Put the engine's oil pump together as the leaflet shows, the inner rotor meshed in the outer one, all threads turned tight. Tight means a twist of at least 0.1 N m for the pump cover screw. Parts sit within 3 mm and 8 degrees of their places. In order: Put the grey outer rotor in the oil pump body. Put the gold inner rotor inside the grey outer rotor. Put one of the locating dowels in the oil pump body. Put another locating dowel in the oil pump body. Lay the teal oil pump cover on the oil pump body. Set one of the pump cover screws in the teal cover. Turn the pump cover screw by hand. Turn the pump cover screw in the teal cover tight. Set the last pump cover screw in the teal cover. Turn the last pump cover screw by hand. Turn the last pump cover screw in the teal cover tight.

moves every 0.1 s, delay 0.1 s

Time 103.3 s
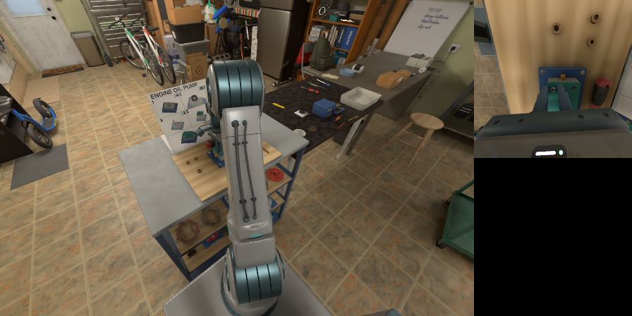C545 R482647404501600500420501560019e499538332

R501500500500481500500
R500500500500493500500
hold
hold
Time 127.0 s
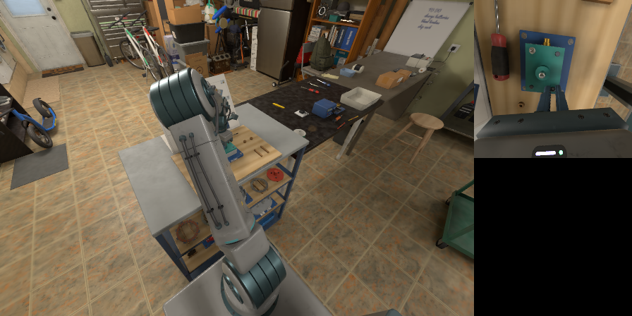C545 R482647404501600499575499433010e474542328

R500500500500546500500
R500500500500555500500
R500500500500555499500
R500500500500555499500
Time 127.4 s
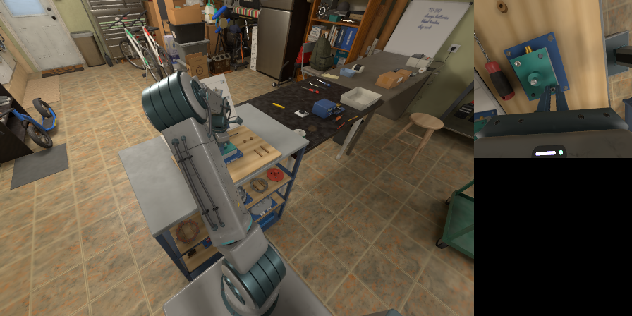C545 R482647404500600499520499402010e468545327

R500500500500556500500e478512498
R500501500500556500500
R500501500500551499500
R500501499500532499500
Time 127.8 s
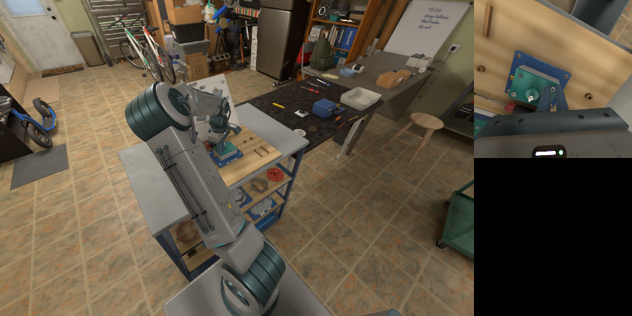C545 R482646404501600499441500419009e459550327

R500501499500512500500
hold
hold
R500501499499500500510
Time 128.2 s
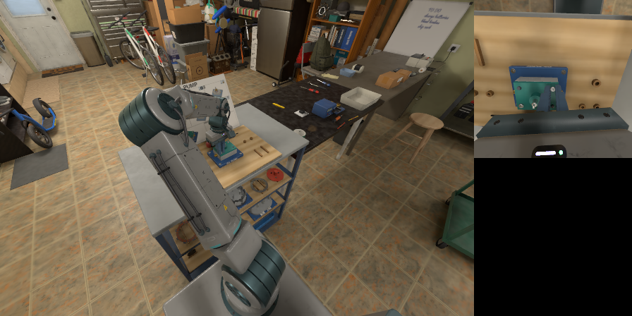C545 R482646404501600500427501432009e458551326

hold
hold
hold
R501497500
R500493500
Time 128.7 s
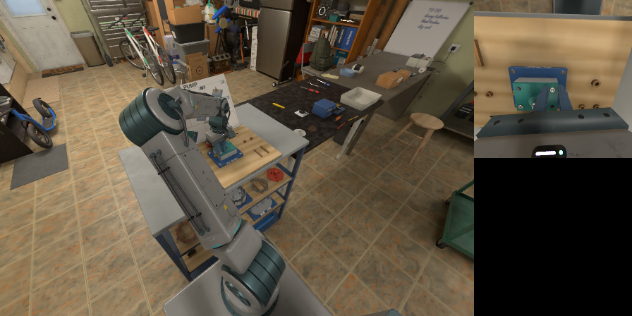C545 R482647404501600499427500432019e458551327

R500486501
R501479501
R502470503500500500514
R503460507
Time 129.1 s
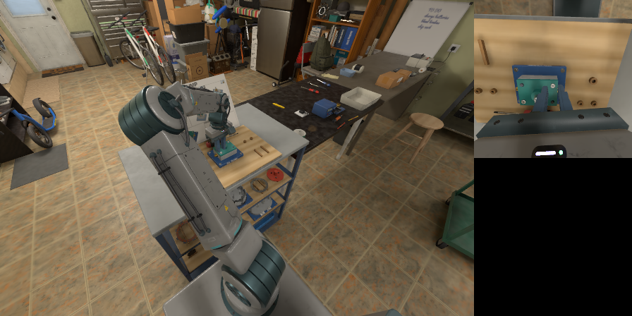C545 R483639404501600499427500432020e460548324

R505456512500500500515
R507456516
R507462516500500500514
R504471512
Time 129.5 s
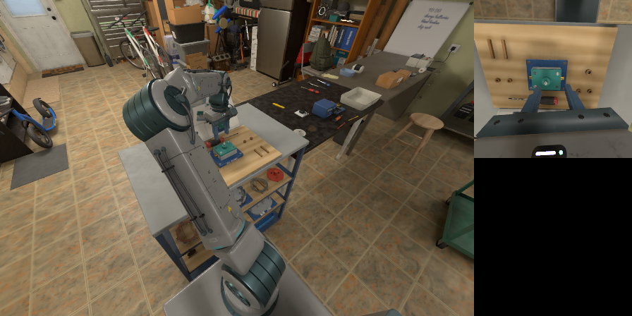C545 R485621410501600499427500432060e465546325

R503480508500500500514
R501487504
R501493501500500500515
R500497500
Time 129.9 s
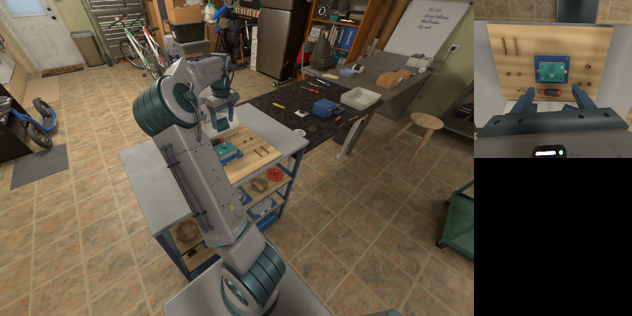C545 R486613413501600499427500432089e467545327

hold
hold
R500500500
hold
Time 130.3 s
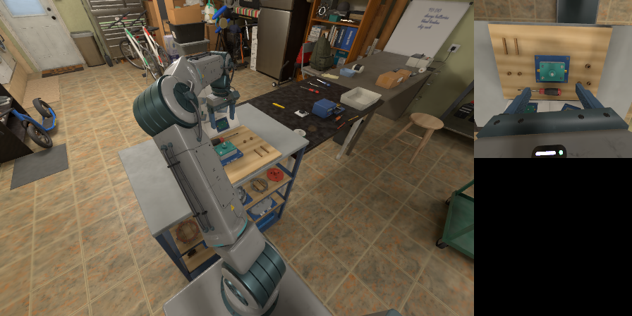C545 R486612413501600499427500432091e467545327

hold
hold
hold
hold
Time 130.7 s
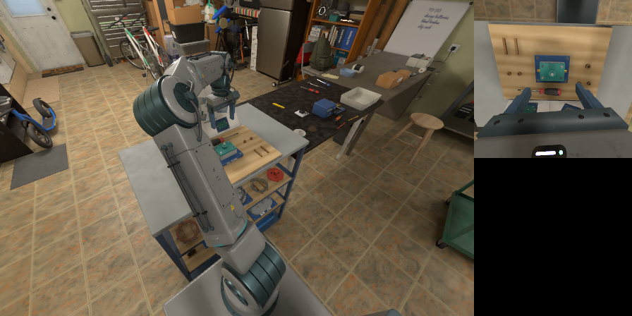C545 R486612413501600499427500432091e467545327

hold
hold
hold
hold
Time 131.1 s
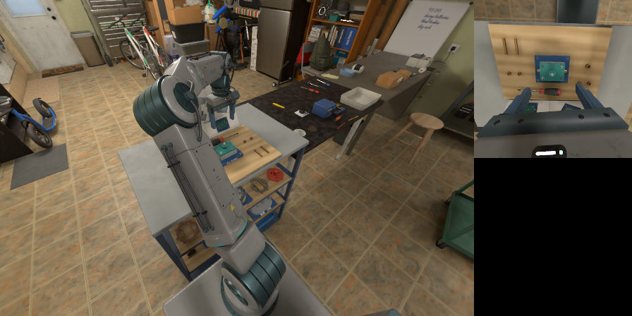C545 R486612413501600499427500432091e467545327

done
